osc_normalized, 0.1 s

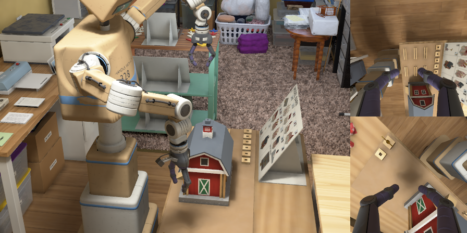R 352 -366 180, 0 5 -100, -63 77 3, 42, tips 0 -29 145, 0 29 146. L 353 324 360, 0 0 -100, 100 -1 0, 40, tips 0 28 146, 0 -28 146. Base. Camera 567 -1764 1181, -14 88 -46, 99 15 -1

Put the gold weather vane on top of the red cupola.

[-0.032, -0.117, -0.089, -0.005, 0.007, 0.079, 0.33, 0.000, 0.000, 0.000, 0.000, 0.000, 0.000, 0.000, 0.000, 0.000, 0.000, 0.000, 0.000, 0.37, 0.000, 0.000, 0.000, 0.000, 0.000, 0.000, 0.000, 0.000, 0.000]
